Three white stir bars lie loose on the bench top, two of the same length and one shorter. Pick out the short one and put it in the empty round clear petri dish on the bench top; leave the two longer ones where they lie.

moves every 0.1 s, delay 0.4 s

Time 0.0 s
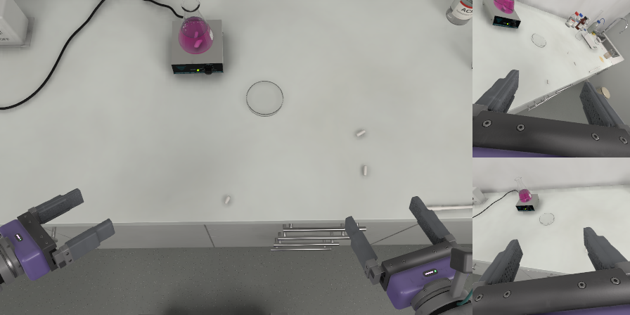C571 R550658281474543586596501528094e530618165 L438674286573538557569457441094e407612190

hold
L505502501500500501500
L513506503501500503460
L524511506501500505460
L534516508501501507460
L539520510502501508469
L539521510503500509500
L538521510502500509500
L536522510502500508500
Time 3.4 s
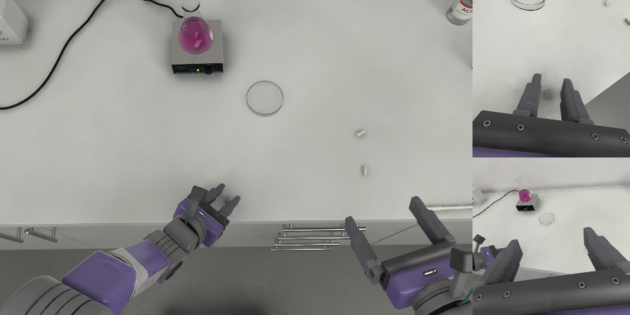C571 R550658281474544586596501528094e530618165 L492724304550561561577500437032e448619242

L500505500e509504501
L500506500e507504502
L500506500
L500505500
L500500500
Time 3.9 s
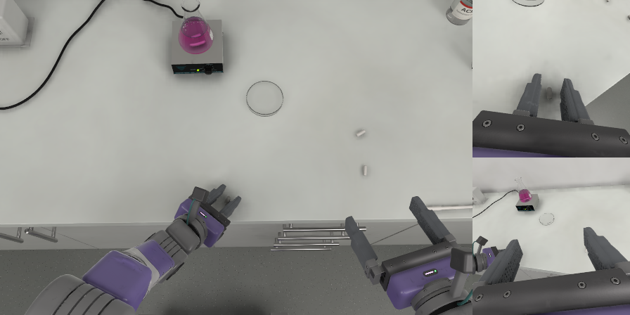C571 R550658281474543586596501528094e530618165 L492727305550561561577500437032e454621242

hold
hold
hold
hold
hold
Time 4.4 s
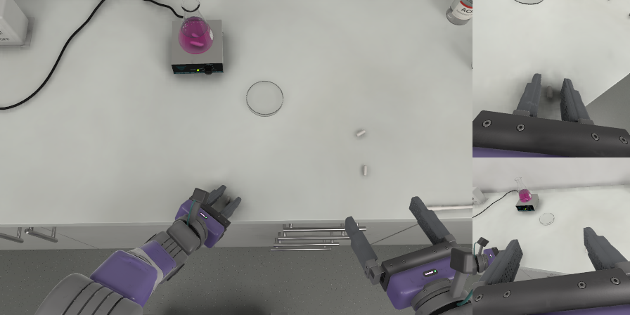C571 R550658281474544586596501528094e530618165 L492728305550561561577500437032e456622243

L500500500500501500469
hold
hold
hold
hold
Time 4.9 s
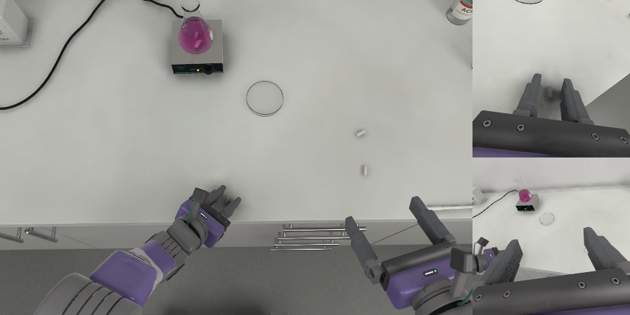C571 R550658281474543586596501528094e530618165 L492728305550561561577500437032e455622243

hold
hold
hold
L500497500
L500492500e500495492
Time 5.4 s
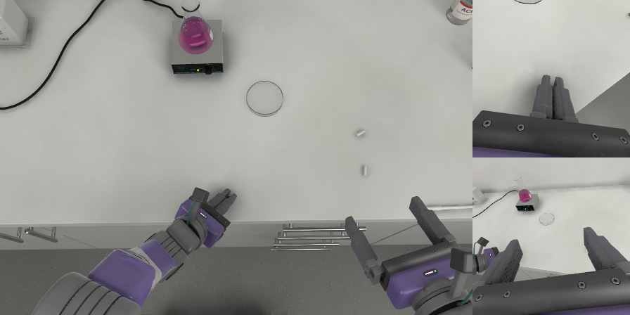C571 R550658281474543586596501528094e530618165 L492728305551561561577500436007e455622243

L500485500e499491485
L500476500e495487478
L500476500e493487478
L500487500e497494488
Le500499497
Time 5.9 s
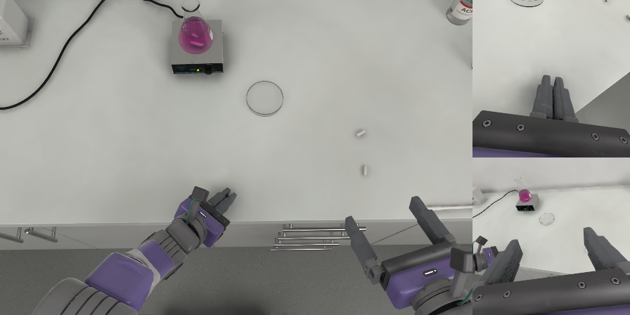C571 R550658281474543586596501528094e530618165 L492725305551561561577500436007e455621241

hold
hold
L504497512501500500500
L509494525
L513493537501500499500
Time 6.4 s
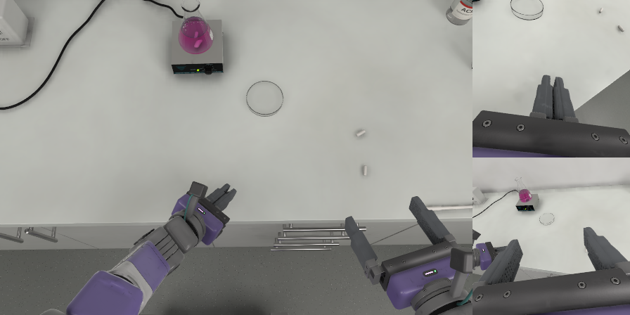C571 R550658281474544586596501528094e530618165 L492718305551561561577500436007e453617234

L515492545502500498500
L516494548
L517496549502499499500
L517497549503499498500
L517499549
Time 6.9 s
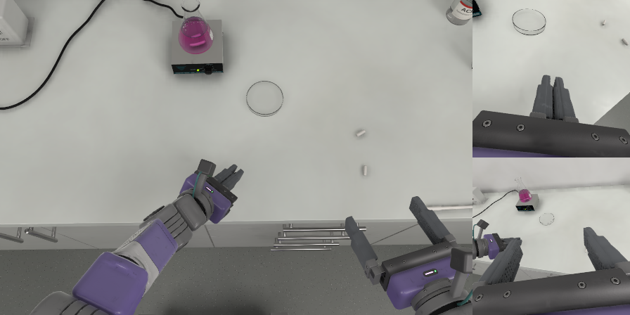C571 R550658281474543586596501528094e530618165 L496716315551560562577500436007e453619238

L516503549502500499500
L516507548502500498500
L516512545502500498500
L514516541502500499500
L510517528502500499500
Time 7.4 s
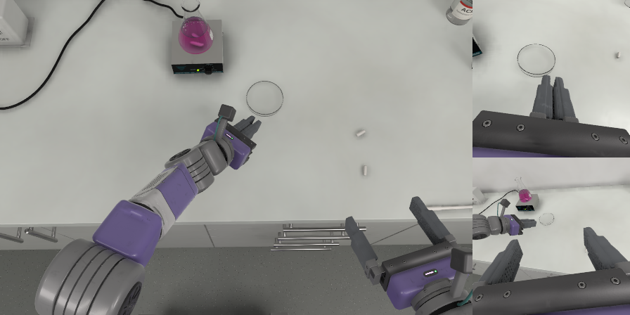C571 R550658281474543586596501528094e530618165 L507714344552556564577500437007e454629253

L505515515
L503508505
hold
L500500500
hold
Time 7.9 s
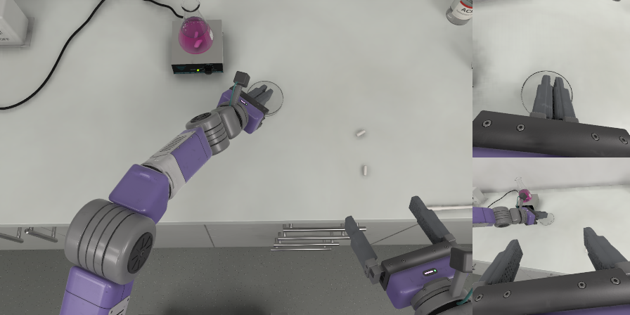C571 R550658281474544586596501528094e530618165 L514722364553553566577501437007e453648270

hold
L500505500
L500510500
L500510500
L501506500500500499520
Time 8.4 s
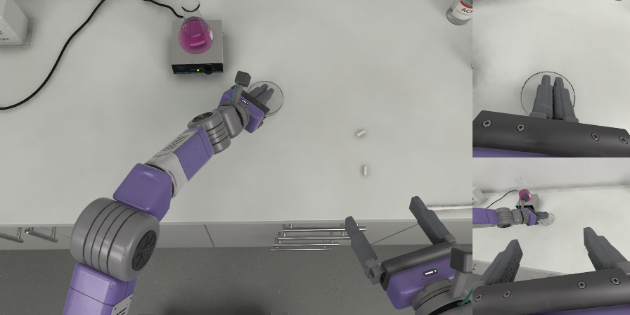C571 R550658281474543586596501528094e530618165 L514723365553553566577501437007e454651271

L500503500
hold
hold
hold
hold
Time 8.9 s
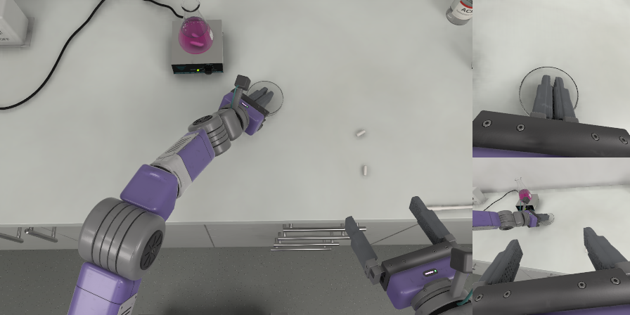C571 R550658281474543586596501528094e530618165 L514727365554553566577500437007e456653271

L500499499
L499494499
L498486497
L495477494
L492469490500500500540
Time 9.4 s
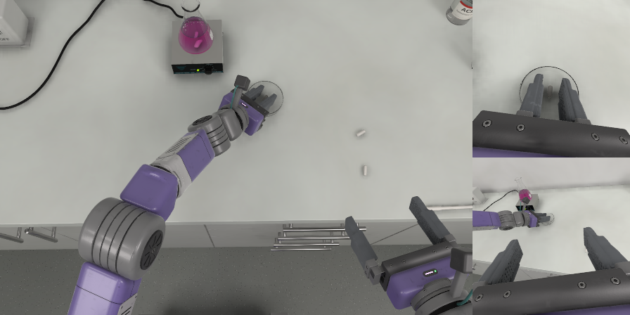C571 R550658281474543586596501528094e530618165 L514727365554553566577500437027e456653271

L489466486500500500540
L488467483500500501540
L486470481500500501540
L485472481500500500540
L487478485500500500540
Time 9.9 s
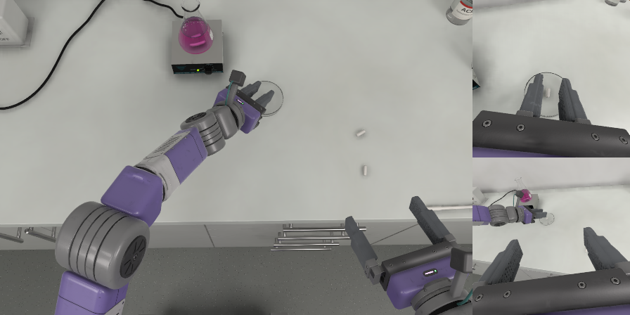C571 R550658281474543586596501528094e530618165 L511715362554552566577500437027e451645268

L491486489
L496494494
hold
L500500500
hold
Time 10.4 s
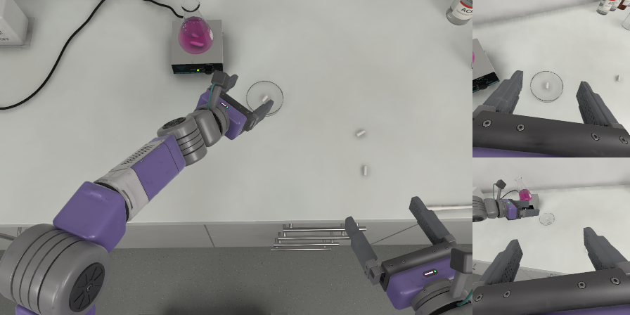C571 R550658281474543586596501528094e530618165 L504700353553552566578501437090e443630258

hold
hold
hold
hold
hold
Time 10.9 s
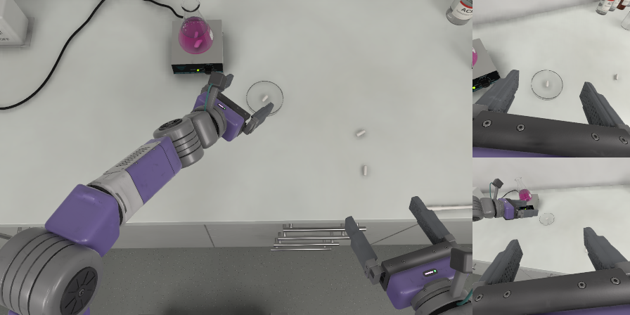C571 R550658281474543586596501528094e530618165 L503699352553553566578501437094e441629257

hold
hold
hold
hold
hold
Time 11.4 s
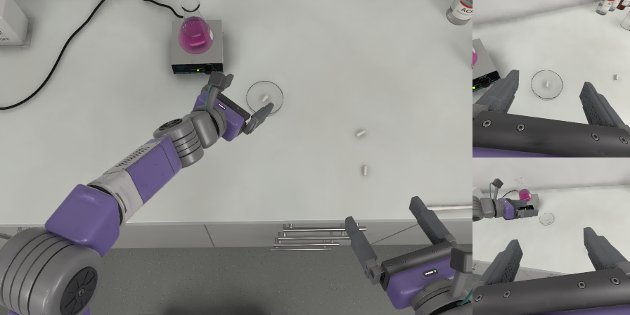C571 R550658281474543586596501528094e530618165 L503699352553553566578501437094e441629257

hold
hold
hold
hold
hold
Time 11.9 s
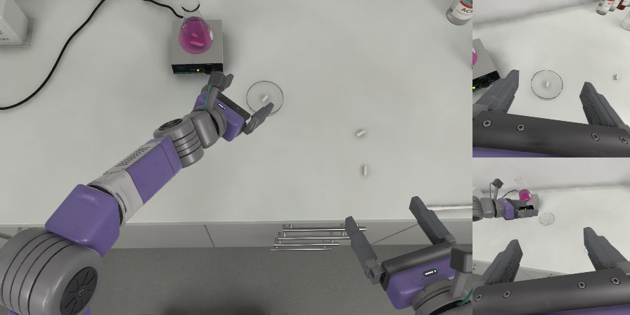C571 R550658281474543586596501528094e530618165 L503699352553553566578501437094e441629257

hold
hold
hold
hold
hold
